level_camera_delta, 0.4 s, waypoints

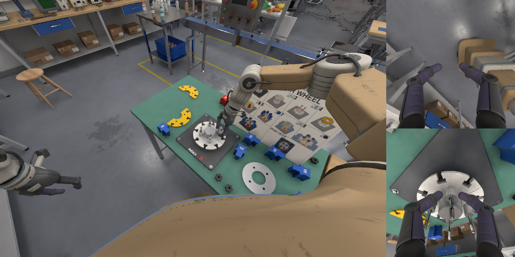R 137 558 384, -21 98 -4, 12 -2 -99, 30, tips 0 -24 146, 0 23 146. L -419 473 86, 0 100 0, 96 0 29, 34, tips 0 26 146, 0 -25 146. Base. Head -17 54. Camera 624, 0 82 58, 100 0 0

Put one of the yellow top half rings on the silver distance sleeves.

R499487500500500500503t500499500i500501500 L500500504500483500540t500525500i500475500 E500500
